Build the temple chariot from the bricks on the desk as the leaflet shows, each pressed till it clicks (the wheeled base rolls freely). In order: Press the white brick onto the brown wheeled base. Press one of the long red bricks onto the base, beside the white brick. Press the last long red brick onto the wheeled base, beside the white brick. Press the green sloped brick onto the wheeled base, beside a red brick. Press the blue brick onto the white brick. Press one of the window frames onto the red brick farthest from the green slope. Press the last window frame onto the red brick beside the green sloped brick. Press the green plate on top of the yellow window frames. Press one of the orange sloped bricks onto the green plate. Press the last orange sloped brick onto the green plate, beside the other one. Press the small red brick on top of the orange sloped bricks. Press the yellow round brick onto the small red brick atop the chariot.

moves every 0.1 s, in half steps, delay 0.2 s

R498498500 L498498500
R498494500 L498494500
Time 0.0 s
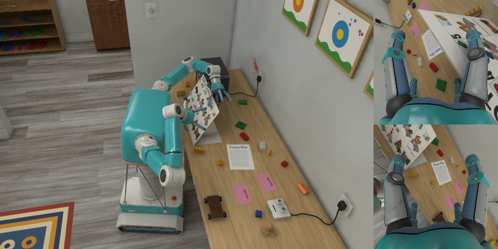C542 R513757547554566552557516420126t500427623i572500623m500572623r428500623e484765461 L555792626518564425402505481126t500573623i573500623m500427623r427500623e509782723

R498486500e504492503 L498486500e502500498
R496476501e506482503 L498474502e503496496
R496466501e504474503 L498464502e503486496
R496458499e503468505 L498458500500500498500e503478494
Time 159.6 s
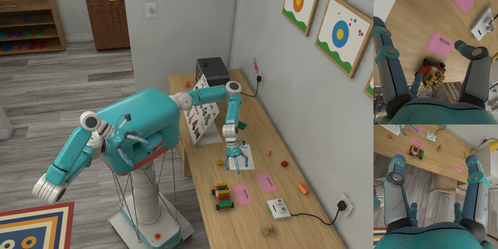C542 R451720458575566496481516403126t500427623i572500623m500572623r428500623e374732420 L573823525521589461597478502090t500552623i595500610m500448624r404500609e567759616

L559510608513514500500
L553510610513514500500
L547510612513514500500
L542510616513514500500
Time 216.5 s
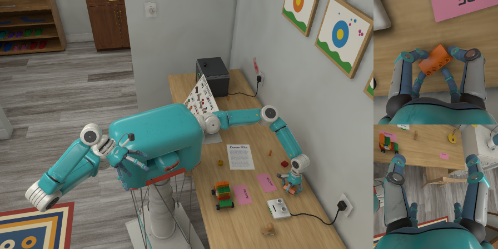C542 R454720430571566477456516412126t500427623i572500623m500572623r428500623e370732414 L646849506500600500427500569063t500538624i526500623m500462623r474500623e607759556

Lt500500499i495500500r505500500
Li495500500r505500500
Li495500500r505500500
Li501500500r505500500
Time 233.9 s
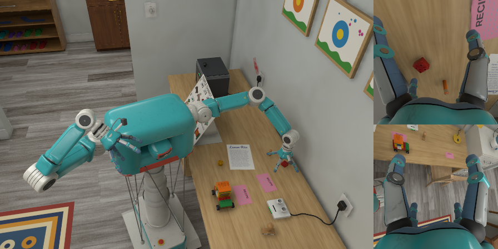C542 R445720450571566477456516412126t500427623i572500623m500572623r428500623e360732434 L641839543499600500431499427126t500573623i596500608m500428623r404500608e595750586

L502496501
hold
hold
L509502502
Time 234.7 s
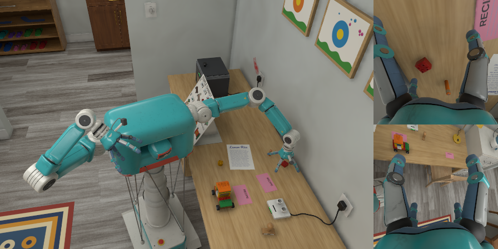C542 R445720450571566477456516412126t500427623i572500623m500572623r428500623e360732434 L643840543500600500432500427126t500573623i596500608m500428623r404500608e595751585

L502532501
L499524502
L499514502
L496506499
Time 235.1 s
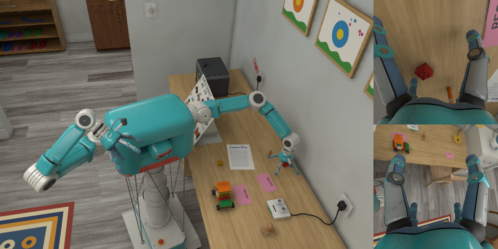C542 R445720450571566477456516412126t500427623i572500623m500572623r428500623e360732434 L644847543500600500432500427126t500573623i596500608m500428623r404500608e596757583

L494500495
L488496493
L481496488
L478498486
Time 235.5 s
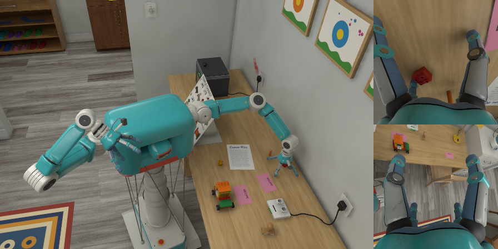C542 R445720450571566477456516412126t500427623i572500623m500572623r428500623e360732434 L643849543500600500432500427126t500573623i596500608m500428623r404500608e596758583

L477498484
L478498486
L478496486
L478496486
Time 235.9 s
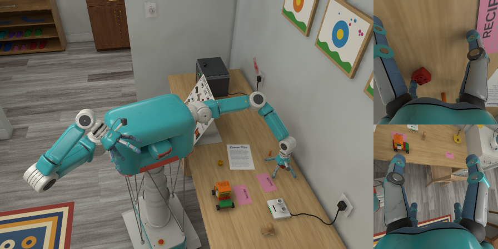C542 R445720450571566477456516412126t500427623i572500623m500572623r428500623e360732434 L639849539501600500432500427126t500573623i596500608m500427623r404500608e596756583

L479498488
L483498489
L488496493
L498486499
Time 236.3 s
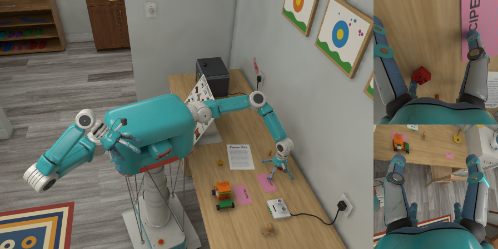C542 R445720450571566477456516412126t500427623i572500623m500572623r428500623e360732434 L634849536501600500432500427126t500573623i596500608m500427623r404500608e596755583

L505472504
L504454505
L500444503
L500460503
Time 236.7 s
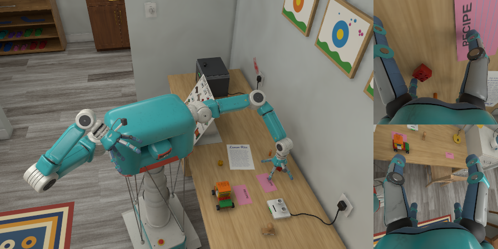C542 R445720450571566477456516412126t500427623i572500623m500572623r428500623e360732434 L633847535501600500432500427126t500573623i596500608m500427623r404500608e596753584

L500484500
hold
hold
L516504522500502500500t500495500m500505500
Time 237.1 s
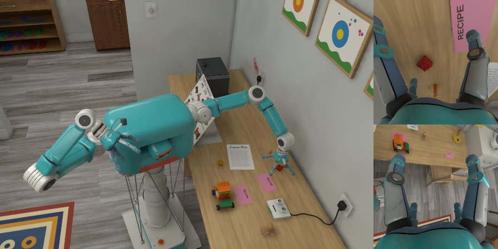C542 R445720450571566477456516412126t500427623i572500623m500572623r428500623e360732434 L633839536501600500432500427126t500573623i596500608m500427623r404500608e595748585

L531508542500506500500t500488500m500512500
L534510544500506500500t500488500m500512500
L527506534500504500500t500490500m500511500
L515502519t500493500m500511500
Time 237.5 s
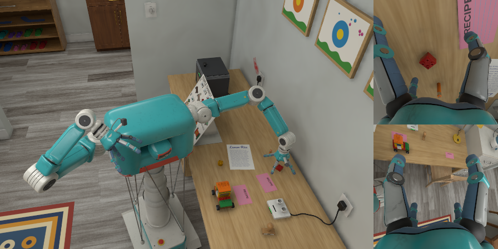C542 R445720450571566477456516412126t500427623i572500623m500572623r428500623e360732434 L637840540500600500431500428120t500567624i596500608m500433623r404500608e595748586

Lt500495500m500511500
L499498502t500495500m500509500
Lt500494500m500504500
Lt500493500m500503500
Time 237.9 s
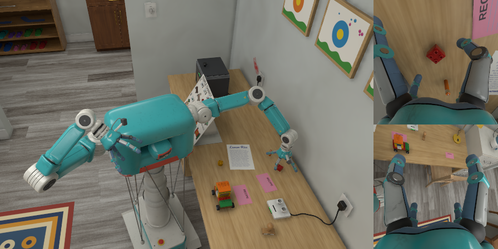C542 R445720450571566477456516412126t500427623i572500623m500572623r428500623e360732434 L641841545500600500429500429094t500555624i596500608m500448623r404500608e595749586

Lt500499500i499500501m500509499
Lt500486498i497500503m500528494r502500502
Lt500498500i501500500m500499500r501500500
L500502500t500494500m500498501
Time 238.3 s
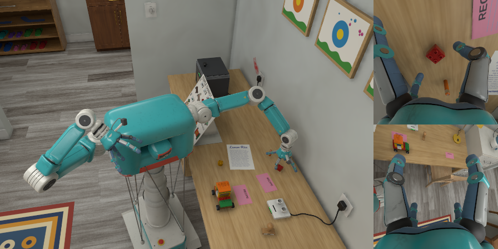C542 R445720450571566477456516412126t500427623i572500623m500572623r428500623e360732434 L641841545500600500429500429083t500549624i596500608m500452623r404500608e595749586

L499512502t500490500i501500499m500501502r499500499
L499522502499502502500t500488500m500512500
L499526502t500488500m500512500
L499524502t500488500m500512500
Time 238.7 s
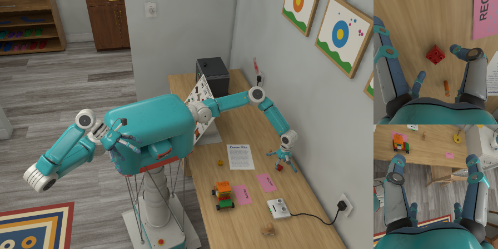C542 R445720450571566477456516412126t500427623i572500623m500572623r428500623e360732434 L641842545500600500429500429065t500540623i596500609m500462623r407500611e595750586

L499516502t500488500m500512500
L500508500t500487500m500512500
L500502500t500493497i501500499m500510496
Lt500482490i499500501m500526485r501500500
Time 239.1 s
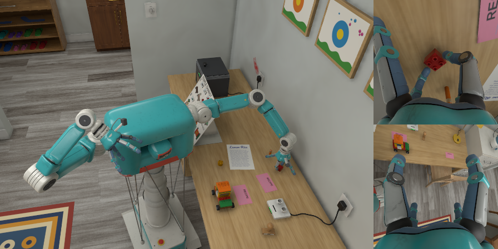C542 R445720450571566477456516412126t500427623i572500623m500572623r428500623e360732434 L640848545500600500429499430034t500524623i595500610m500476623r406500610e595754585

Lt500471479i496500503m500539467r503500502
Lt500468476i494500505m500542462r505500504
Li494500504r504500503
Li495500504r503500502
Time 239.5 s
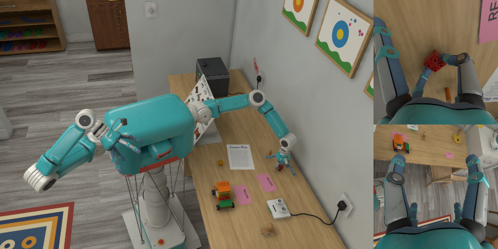C542 R445720450571566477456516412126t500427623i572500623m500572623r428500623e360732434 L641848545500600500429499430025t500519622i593500611m500481622r409500613e595755585

Li494500504r502500501
Lt500470478i494500504
Li496500502r499500499
Li497500502
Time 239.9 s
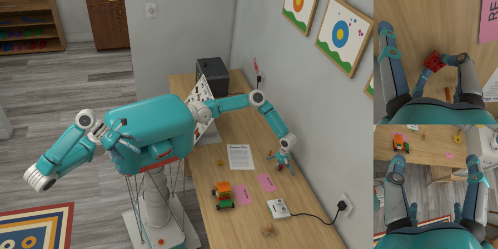C542 R445720450571566477456516412126t500427623i572500623m500572623r428500623e360732434 L641848545500600500429500430024t500519622i587500616m500481622r416500618e595755585

Li497500502
hold
L495484496i499500500
L487450485498502499500
L476424466495506496500
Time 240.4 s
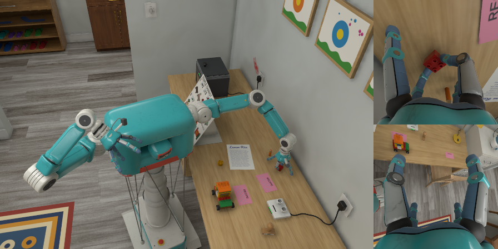C542 R445720450571566477456516412126t500427623i572500623m500572623r428500623e360732434 L640848545500600500429500430024t500519622i581500620m500481622r419500620e595755585

L458424440491510495500i497500501
L444440422486514495500
L437452411485516493500i496500502
L435458407486516492500
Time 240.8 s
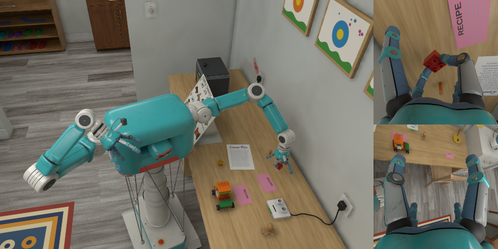C542 R445720450571566477456516412126t500427623i572500623m500572623r428500623e360732434 L635835537502600496426499433024t500519622i580500620m500481622r419500620e594745586

L435462407486516492500
L436462410486516492500
L436462410486516492500
L435462407485514491500
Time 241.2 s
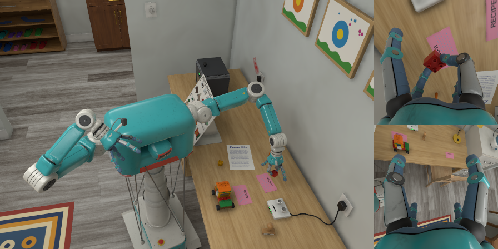C542 R445720450571566477456516412126t500427623i572500623m500572623r428500623e360732434 L620825513507598483417497444024t500519622i576500622m500481622r419500620e594742585

L437462408486514489500
L437462408486516489500e515534451
L437462408486516489500e514538445
L436462410487514487500e512544436
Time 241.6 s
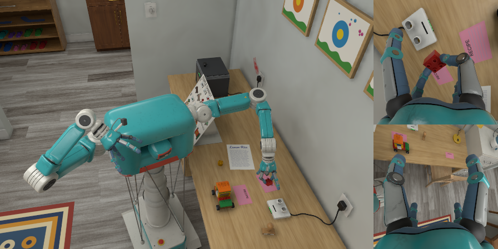C542 R445720450571566477456516412126t500427623i572500623m500572623r428500623e360732434 L605817492512595472411498455024t500519622i576500622m500481622r419500620e597749579

L436462410487514487500
L435462407487514487500
L435464407487514487500
L438464410488514486500
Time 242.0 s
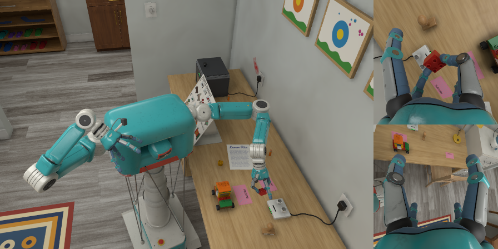C542 R445720450571566477456516412126t500427623i572500623m500572623r428500623e360732434 L591809471517590461406503465024t500519622i576500622m500481622r419500620e599758565

L439462412488514486500
L444466422489512489500
L455474437492510491500
L469482458495506494500
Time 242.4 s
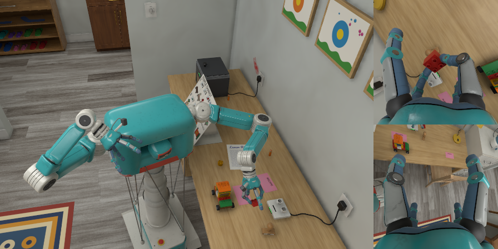C542 R445720450571566477456516412126t500427623i572500623m500572623r428500623e360732434 L578801451522585451404510475024t500519622i576500622m500481622r419500620e598764544

L486488482
L497494498498502499500
L500498503
hold
